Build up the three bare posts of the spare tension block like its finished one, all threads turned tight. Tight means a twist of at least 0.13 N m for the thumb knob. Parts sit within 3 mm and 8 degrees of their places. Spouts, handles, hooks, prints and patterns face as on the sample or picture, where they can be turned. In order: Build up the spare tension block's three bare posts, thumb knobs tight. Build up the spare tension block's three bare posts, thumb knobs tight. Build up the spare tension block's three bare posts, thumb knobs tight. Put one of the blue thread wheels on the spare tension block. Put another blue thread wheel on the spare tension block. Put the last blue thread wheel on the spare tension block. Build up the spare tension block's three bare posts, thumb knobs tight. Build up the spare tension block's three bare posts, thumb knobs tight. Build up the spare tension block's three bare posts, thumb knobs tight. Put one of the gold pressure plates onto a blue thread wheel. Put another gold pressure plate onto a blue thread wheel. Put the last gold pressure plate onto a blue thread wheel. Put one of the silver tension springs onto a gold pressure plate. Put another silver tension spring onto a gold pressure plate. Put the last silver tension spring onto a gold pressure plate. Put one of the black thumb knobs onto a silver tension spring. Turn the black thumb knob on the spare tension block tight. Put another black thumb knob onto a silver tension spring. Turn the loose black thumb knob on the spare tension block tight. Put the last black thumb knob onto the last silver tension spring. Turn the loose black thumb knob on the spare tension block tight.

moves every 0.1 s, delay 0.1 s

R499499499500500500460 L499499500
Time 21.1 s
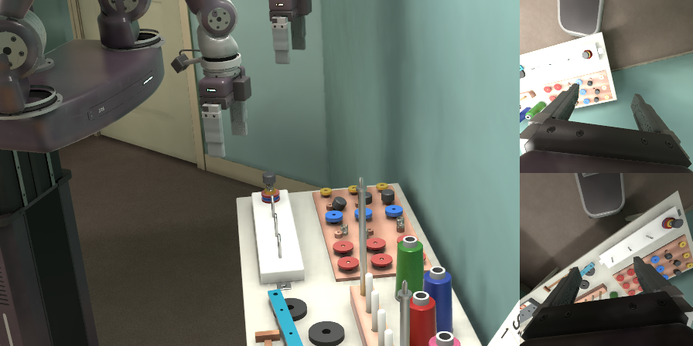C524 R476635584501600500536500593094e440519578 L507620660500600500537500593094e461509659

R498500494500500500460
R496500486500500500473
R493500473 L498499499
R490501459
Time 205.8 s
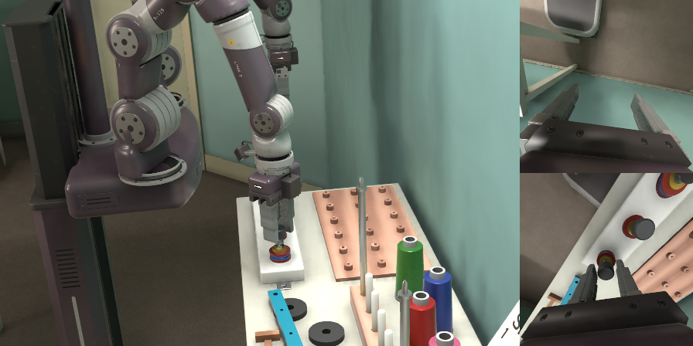C524 R496680579500600500554500584036e467561591 L502669734500600500493500600094e459559713

R499499500501445500500
R499499500501445500500
R500499500500446499500
R500500500500446499500
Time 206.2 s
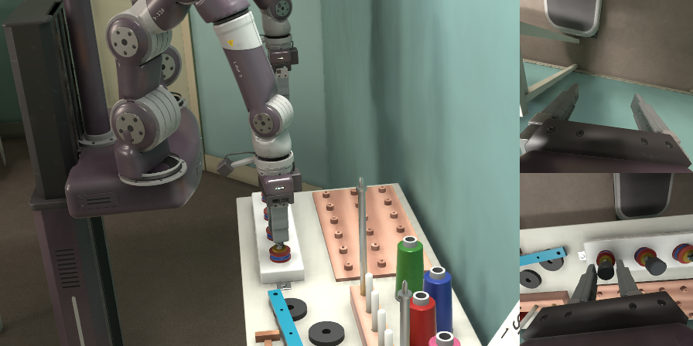C524 R496680579500600500474500597036e467561591 L502669734500600500493500600094e459559713

R499500500500445500500e503498499
R499499500500445500500
R499499500500445500500
R499500500500445500500
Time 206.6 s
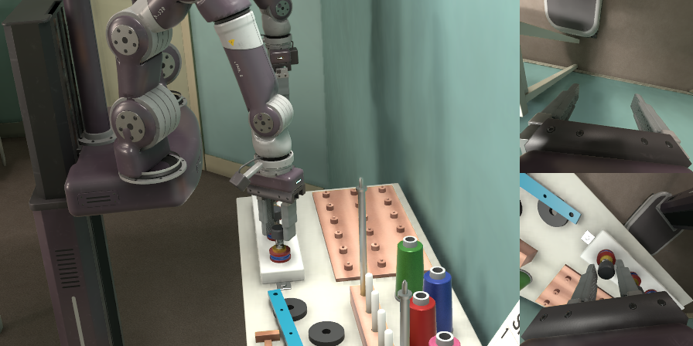C524 R496680579500600500411500546036e468560591 L502669734500600500493500600094e460559713

R499499500500445499500
R499499500500445499500
R499500499500445500500
R499500499500445500500
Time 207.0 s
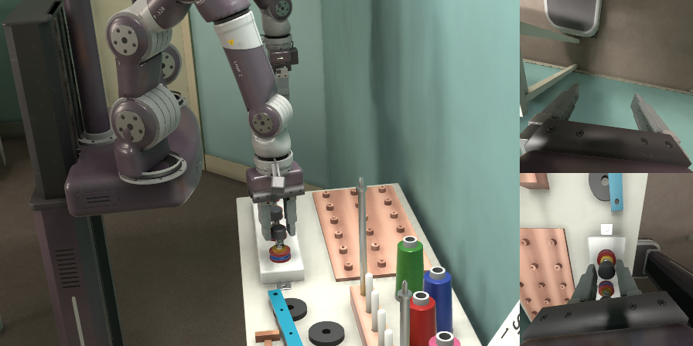C524 R496680579501600500406500465036e467560591 L502669734500600500493500600094e460559713

R499499500500449500500
R499499500500469500500
R499499500500489500500
hold
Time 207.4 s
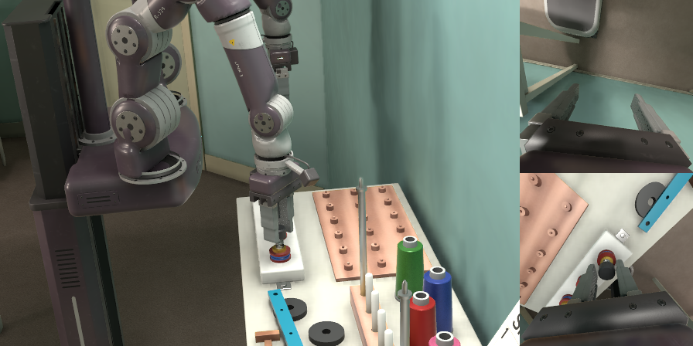C524 R496680579500600499442500419036e468560591 L502669734500600500493500600094e460559713

R499500500500501499485
hold
R500499500500500500500
hold
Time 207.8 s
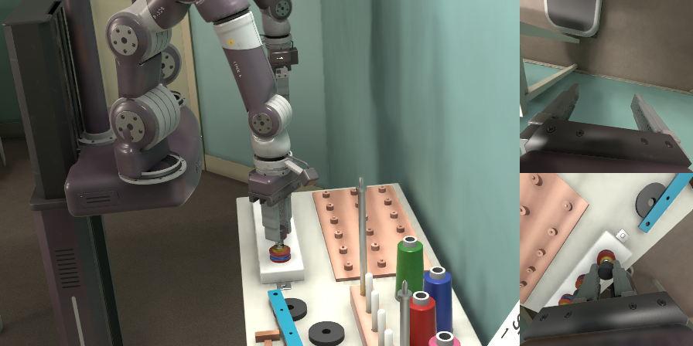C524 R496680579501600499442500419025e467560591 L502669734500600500493500600094e460559713

R500499500500504500495
R500499500500523500500
R500499500500544500500
R500499500500553500500
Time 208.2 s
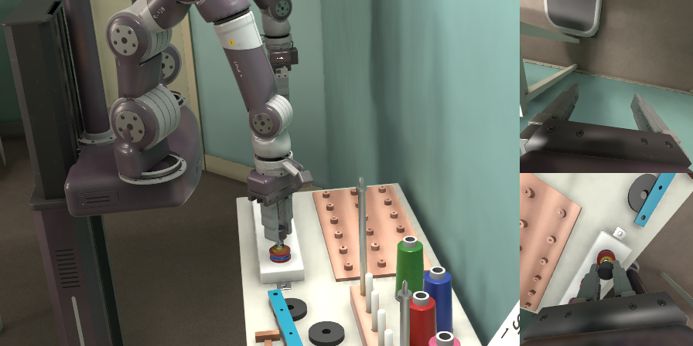C524 R496680579500600500424500435025e467560591 L502669734500600500493500600094e460559713

R500499500500555500500
R500499500500555500500
R500499500500555500500
R500499500500555500500
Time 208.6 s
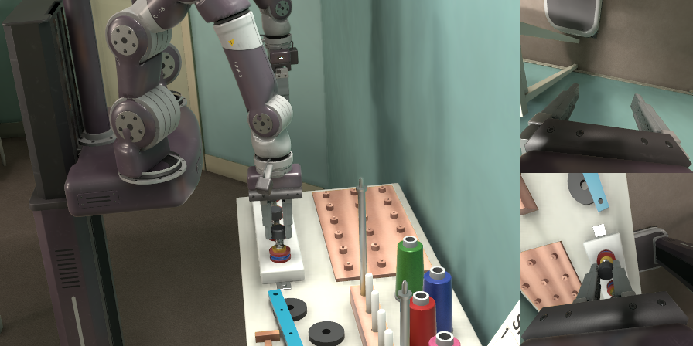C524 R496680579501600500401501512025e467560591 L502669734500600500493500600094e460559713

R500499500500555500500
R499499500500555500500
R499499500500555500500
R499499500500555501500
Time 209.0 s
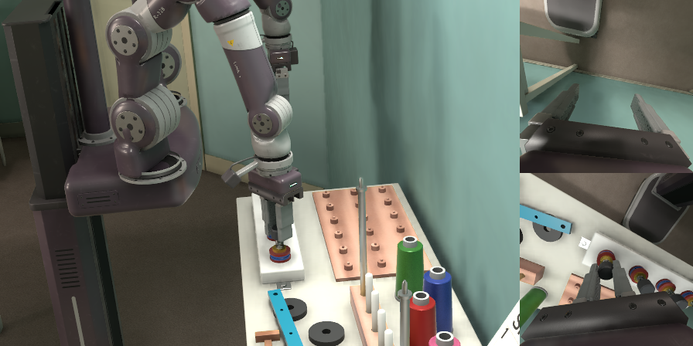C524 R496680579501600500442501582025e467560591 L502669734500600500493500600094e460559713

R499499500500555501500
R499499501500555500500
R499499501500555500500
R499499501500554500500
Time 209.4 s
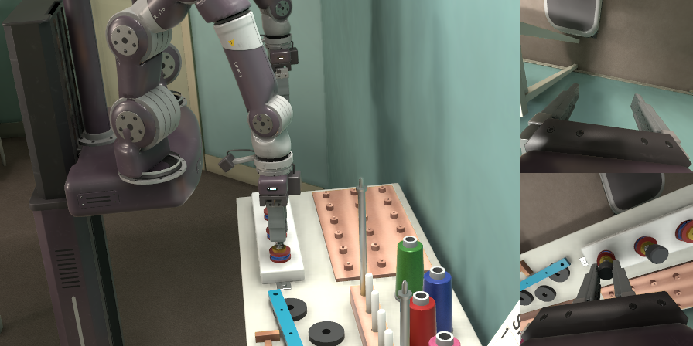C524 R496680579501600500521500598025e468560591 L502669734500600500493500600094e460559713

R499499501500555500500
R499499501500555500500
R499499501500555500500
R499499501500555501500
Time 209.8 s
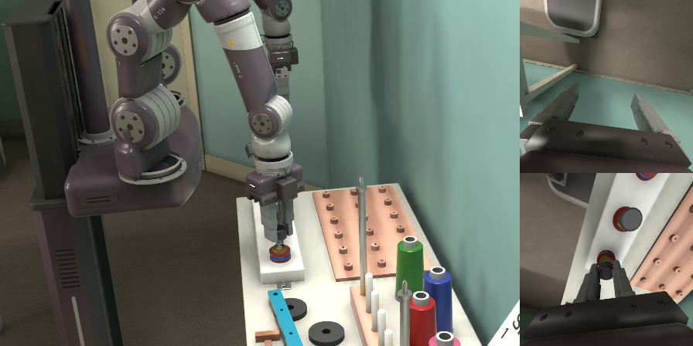C524 R496680579501600500586499550025e468560591 L502669734500600500493500600094e460559713

R499499501500555501500
R500499501500555500500
R500499501500555500500
R500498501500555500500
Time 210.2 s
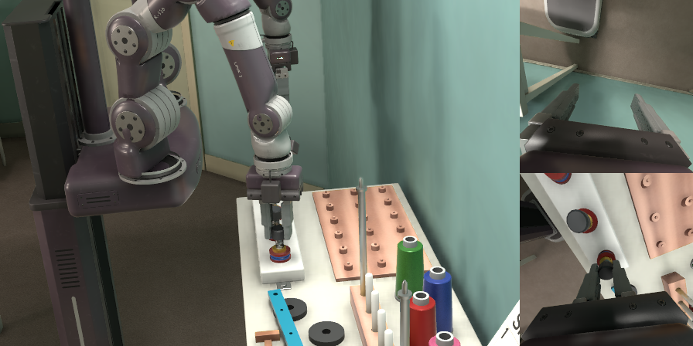C524 R496680579501600500595499470025e468560591 L501669734500600500493500600094e460559713

R500498501500555500500
R500498501500555500500
R500498501500555500500
R500498501500555500500
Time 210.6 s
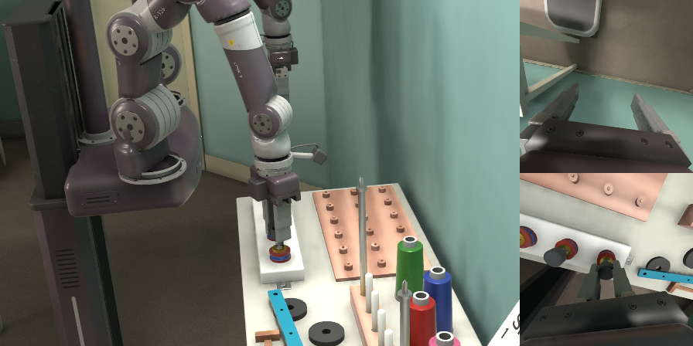C524 R496680579500600500542499409025e468560591 L502669734500600500493500600094e460559713

R500498501500551500500
R500498501500532500500
hold
hold
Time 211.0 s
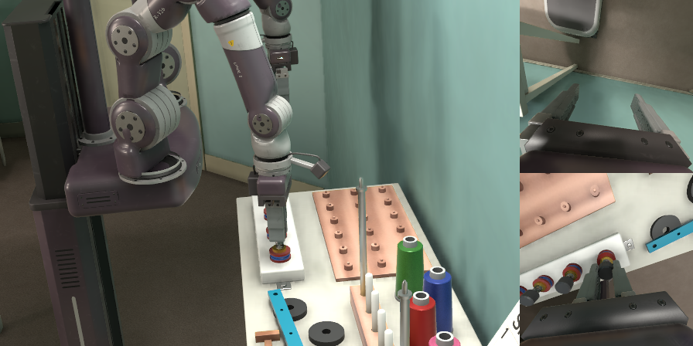C524 R496681579501600500484500401025e468560591 L502669734500600500493500600094e460559713

R500498500500500500500
R500498500500500500510
hold
hold
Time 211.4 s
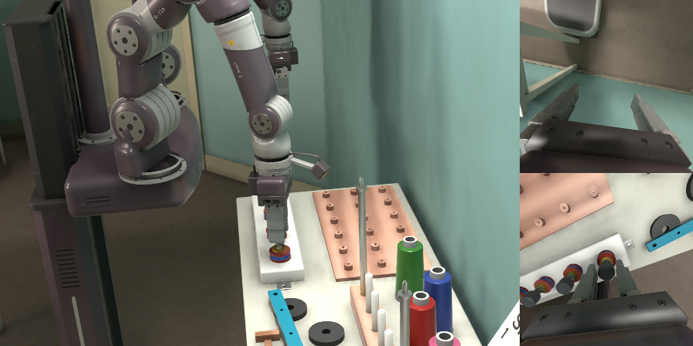C524 R496680579501600500483500401035e468560591 L502669734500600500493500600094e460559713

hold
R499500500500496500500
R499500500500477500500
R499499500500456500500
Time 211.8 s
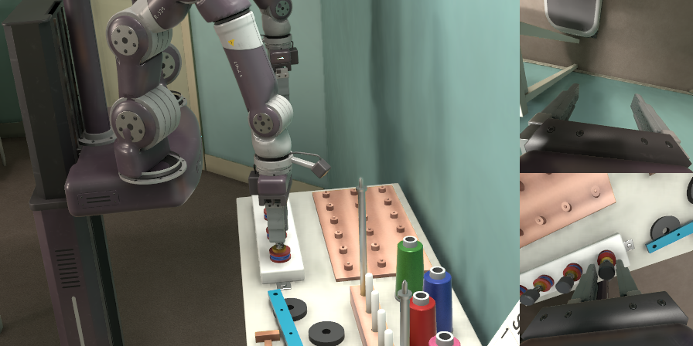C524 R496680579500600500490500400035e468560591 L502669734500600500493500600094e460559713

R499499500500447500500
R499499500500445500500
R499500500500445500500
R499500500501445500500
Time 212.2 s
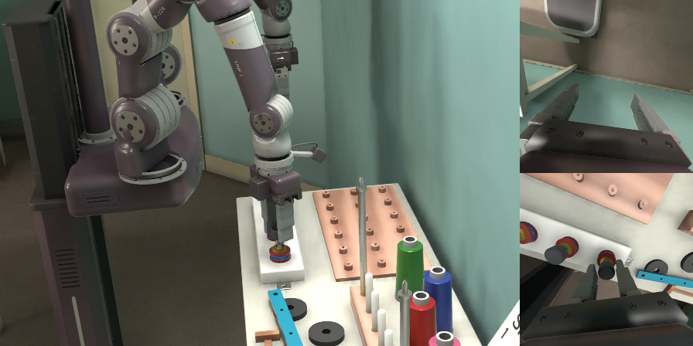C524 R496680579500600499556499417035e468560591 L502669734500600500493500600094e460559713

R499499500501445500500
R500499500500445499500
R499499500500445499500
R499499500500446500500
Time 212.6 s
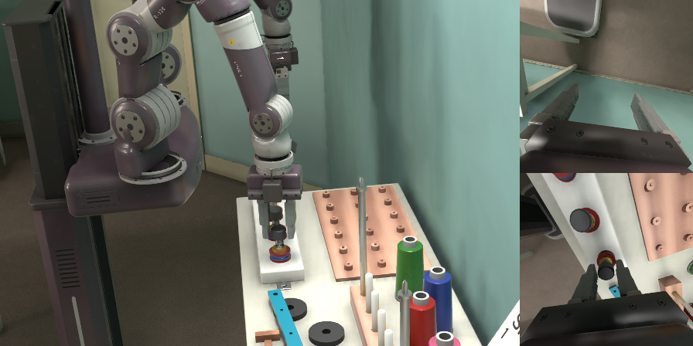C524 R496680579501600500600499496035e467560591 L502669734500600500493500600094e460559713

R499499500500446500500
R500500500500445500500
R499500500500445500500
R499499500500445500500
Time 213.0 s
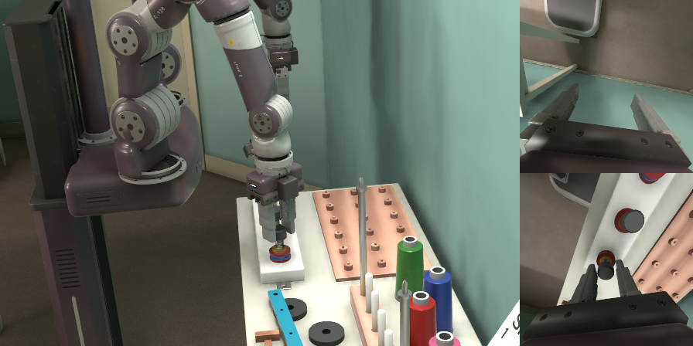C524 R496680579501600500571500571035e467560591 L502669734500600500493500600094e460559713

R499499500500445500500
R499499500500445500500
R499500500500445500500
R499500500500445500500
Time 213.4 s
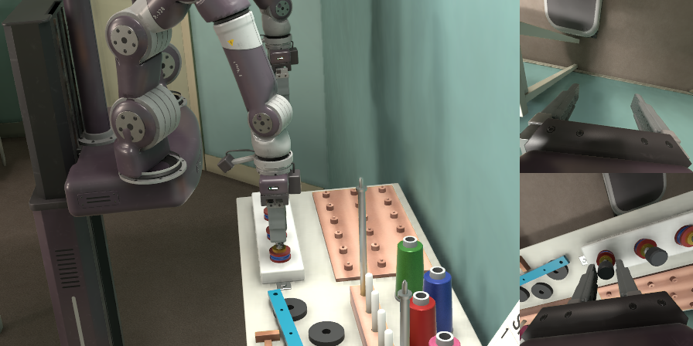C524 R496680579501600500495500600035e467560591 L502669734500600500493500600094e460559713

R499499500500445500500
R499499500500445500500
R500499500500445500500
R499499500500445500500
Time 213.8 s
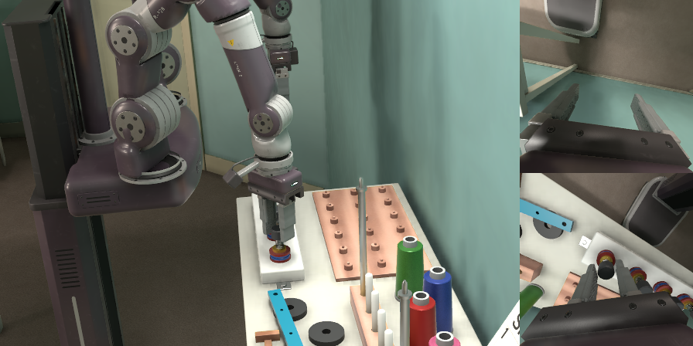C524 R496680579500600500430500571035e467560591 L502669734500600500493500600094e460559713

R499499500500446500500
R499500500500446500500
R499500500500445499500
R499499500501445499500
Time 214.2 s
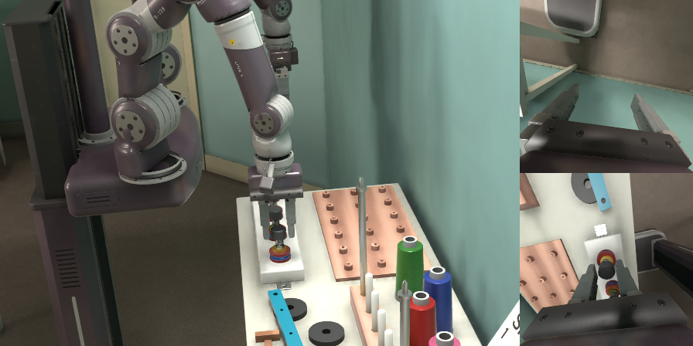C524 R496680579500600500401500486035e468560591 L502669734500600500493500600094e460559713

R499499500500445500500
R500499499500449500500
R500499500500468500500
hold
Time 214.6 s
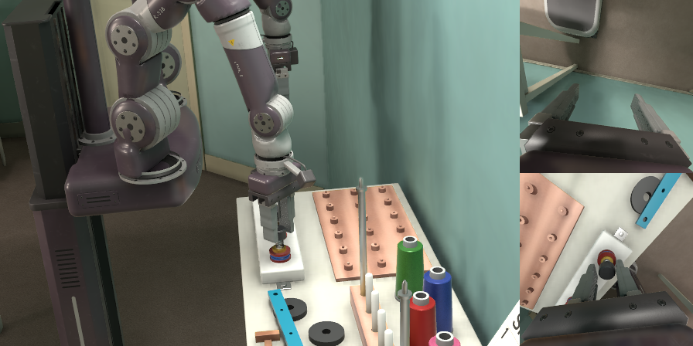C524 R496680579500600500438500422035e467560591 L502669734500600500493500600094e460559713

hold
R499500500500500500486
hold
hold
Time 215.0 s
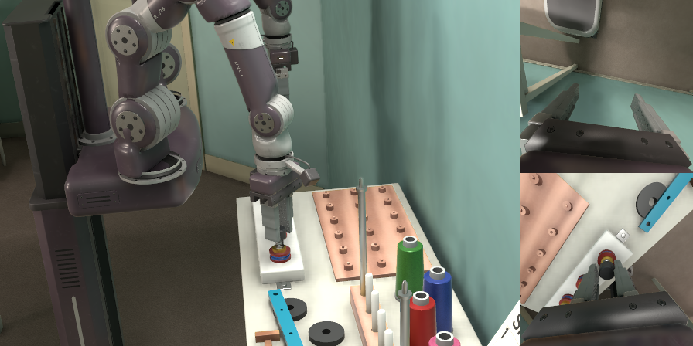C524 R496680579500600500442500419027e468560591 L502669734500600500493500600094e460559713

hold
R500499500500504499500
R500499500500523499493
R500499500500544500504
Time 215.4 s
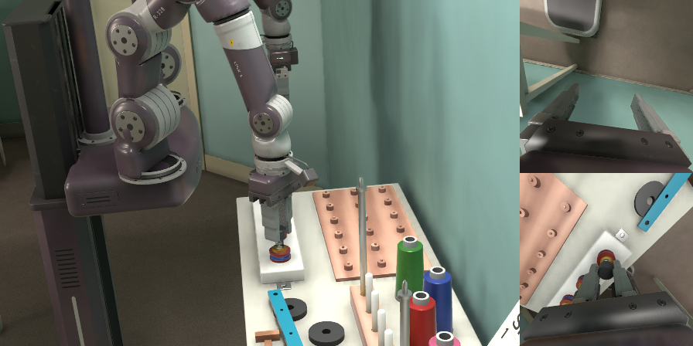C524 R496680579500600499436500423027e467560591 L502669734500600500493500600094e460559713

R500499500500554500500
R500499500500555500500
R500499500500555500500
R500499500500555500500
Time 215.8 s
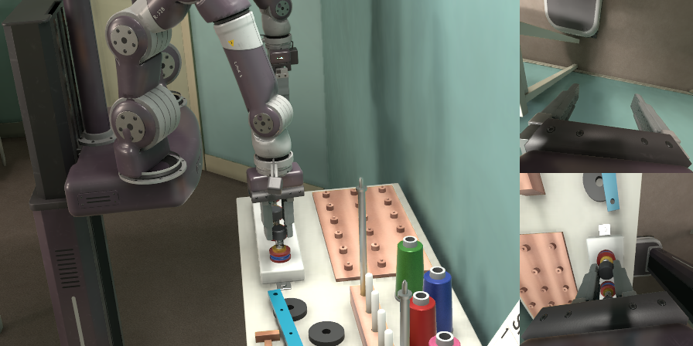C524 R496680579500600500400500492027e467560591 L502669734500600500493500600094e460559713

R500499500500555500500
R500499500500555500500
R500499500500555500500
R499499500499555500500
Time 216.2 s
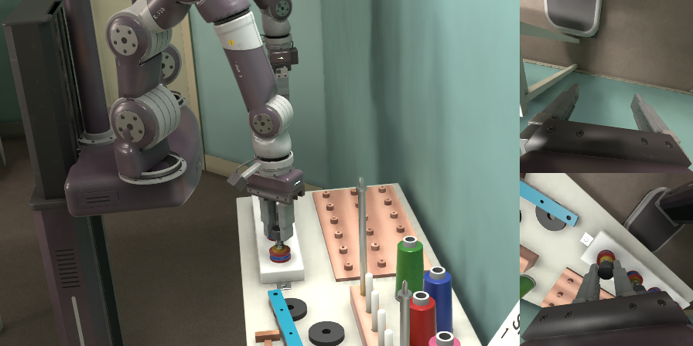C524 R496680579500600500427500568027e467560591 L502669734500600500493500600094e460559713

R499499500499555500500
R499499500500554500500
R499499501500555500500
R499499501500555500500
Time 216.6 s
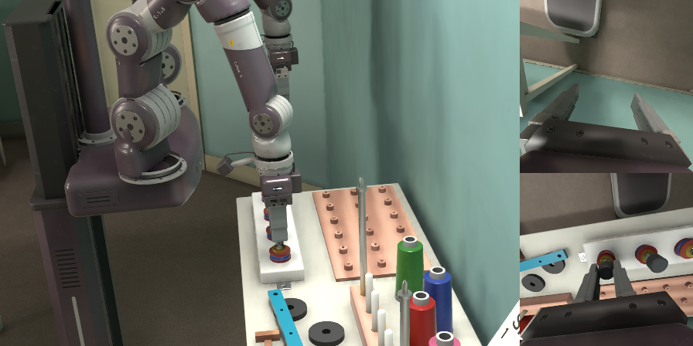C524 R496680579500600500501500600027e467560591 L502669734500600500493500600094e460559713

R499499501500555500500
R499499501500555500500
R499499501500555500500
R499499501500555500500
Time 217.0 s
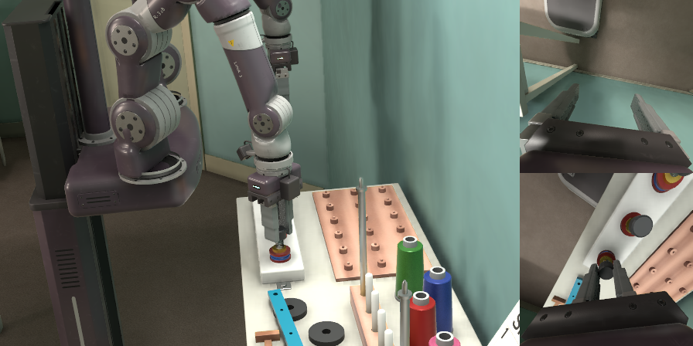C524 R496680579501600500575500566027e467560591 L502669734500600500493500600094e460559713

R499499501500555500500
R500499501500555500500
R500499501500555500500
R500499501500555500500
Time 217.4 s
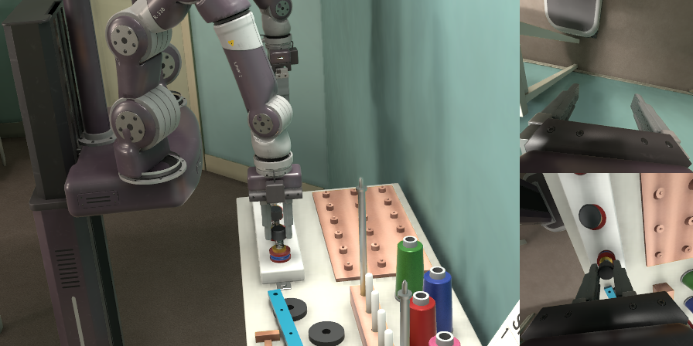C524 R496680579501600500599499489027e467560591 L502669734500600500493500600094e460559713

R500499501500555500500
R500499501500555500500
R500499501500555500500
R500499501500555500500
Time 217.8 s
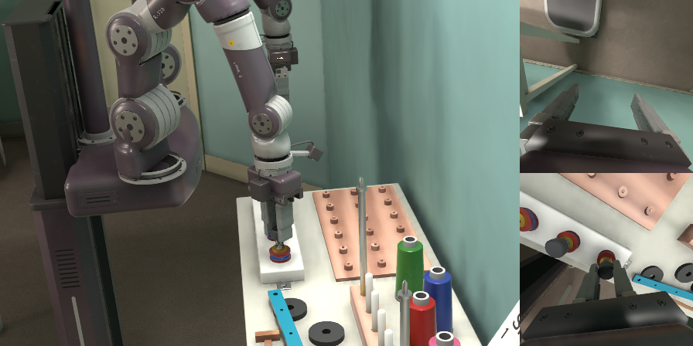C524 R496680579501600500559499419027e467560591 L501669734500600500493500600094e460559713

R500498501500555500500
R500498501500551500500
R500498501500532500500
hold
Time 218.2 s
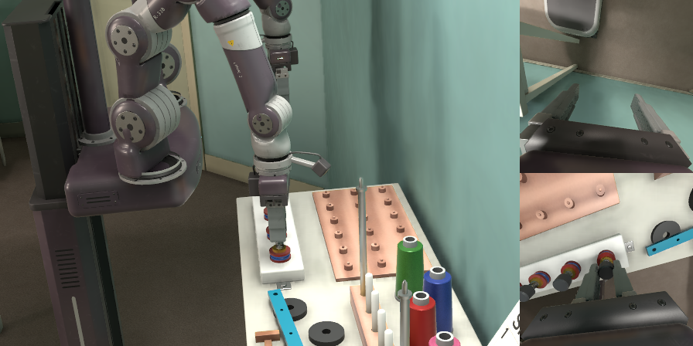C524 R496680579501600500487500401027e467560591 L502669734500600500493500600094e460559713

hold
R500498501500500500500
hold
hold
R500498501500499500510
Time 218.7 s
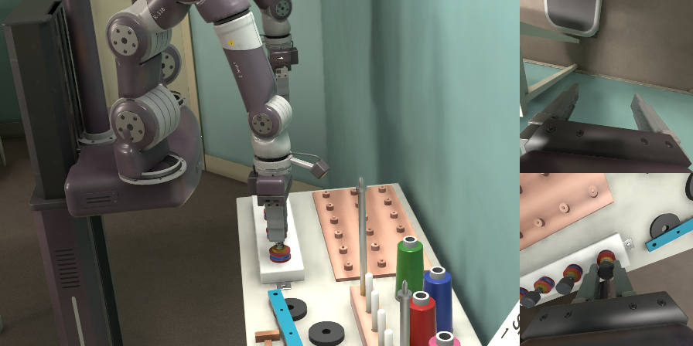C524 R496680579501600500482500402027e467560591 L502669734500600500493500600094e460559713

R500498501500499500509
hold
hold
R499500499500496500500
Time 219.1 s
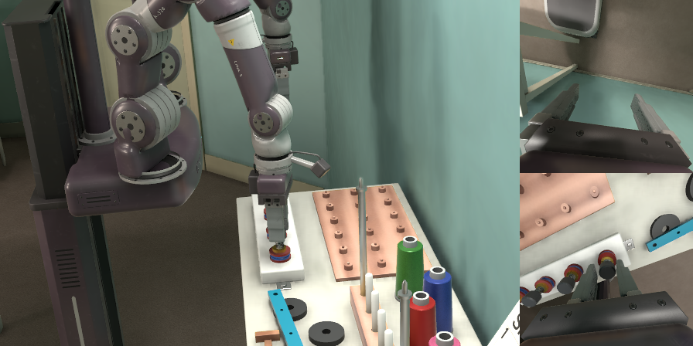C524 R496680579501600499483500401036e467560591 L502669734500600500493500600094e460559713

R499500499500477500500
R499499500501457500500
R499499500501447500500
R499500500500445500500
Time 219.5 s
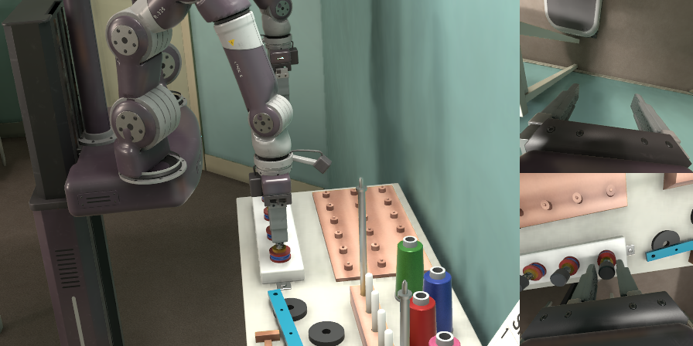C524 R496680579500600500517500401036e467560591 L502669734500600500493500600094e460559713

R499500500500445500500
R499499500500445500500
R499499500500445499500
R499499500501445499500
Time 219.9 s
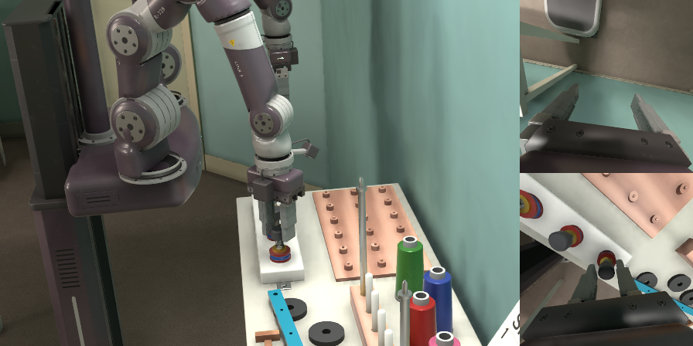C524 R496680579500600500584500446036e468560591 L502669734500600500493500600094e460559713

R499499500501445500500
R500499500500445500500
R500500500500445500500
R499500500500445500500
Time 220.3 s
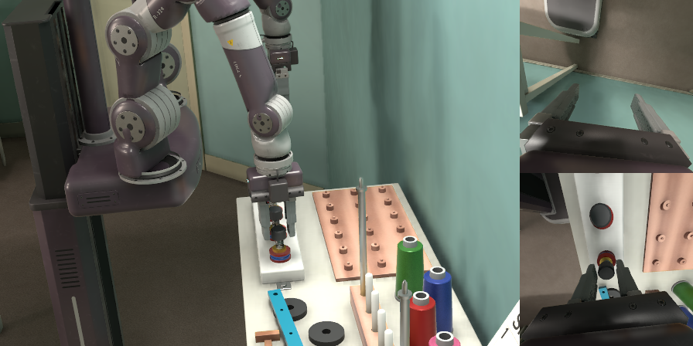C524 R496680579501600500597499526036e467560591 L502669734500600500493500600094e460559713

R499499500500445500500
R499499500500445500500
R499499500500445500500
R499499500500445500500
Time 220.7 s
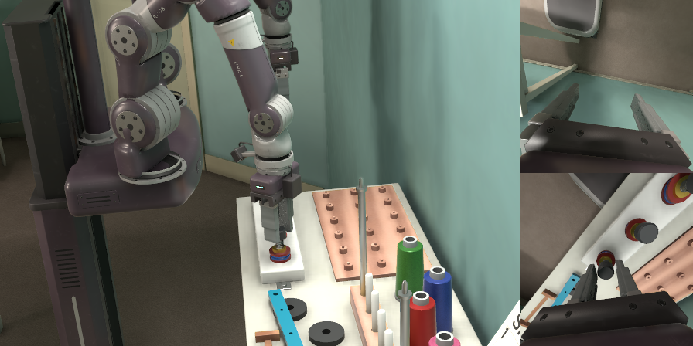C524 R496680579500600500546500589036e467560591 L502669734500600500493500600094e460559713

R499499500500445499500
R499500500500445500500
R499500500500446500500
R500499500500446500500
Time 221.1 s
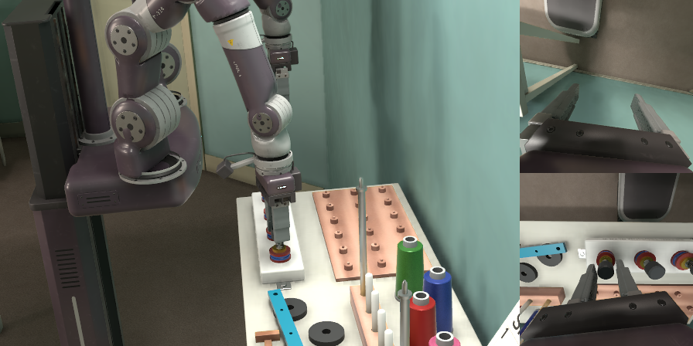C524 R496680579500600500465501594036e467560591 L502669734500600500493500600094e460559713

R500499499500445500500
R499499499500445500500
R499500500501445500500
R499500500501445500500
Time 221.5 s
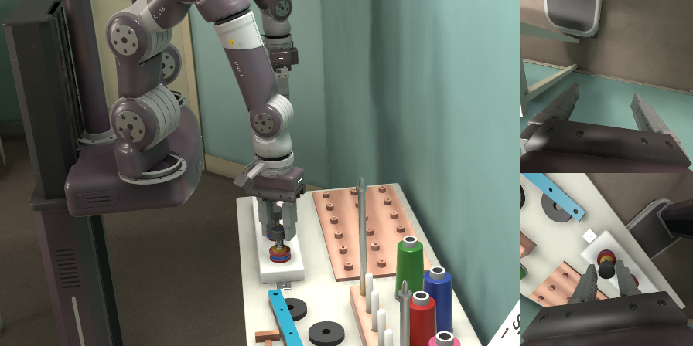C524 R496680579500600500407500537036e467560591 L502669734500600500493500600094e460559713

R499499500500445499500
R499499500500445499500
R499499500500445500500
R499499500500449500500
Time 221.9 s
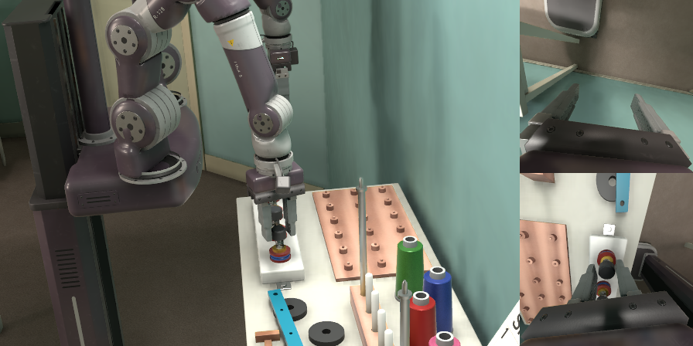C524 R496680579500600500410500456036e467560591 L502669734500600500493500600094e460559713

R499499500500468499500
hold
R499500500500499500500
R500500500500500500485
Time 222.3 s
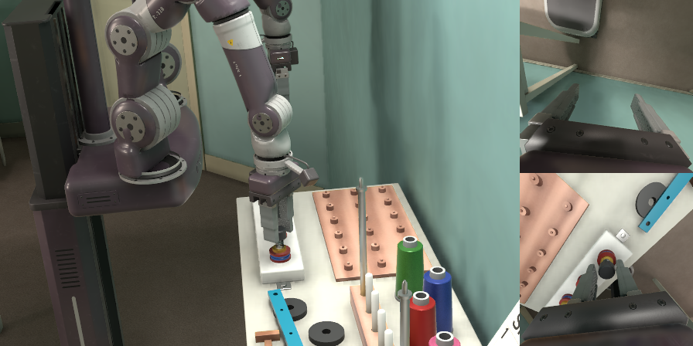C524 R496680579501600500441500419036e467560591 L502669734500600500493500600094e460559713

hold
hold
hold
R500499500500504500500
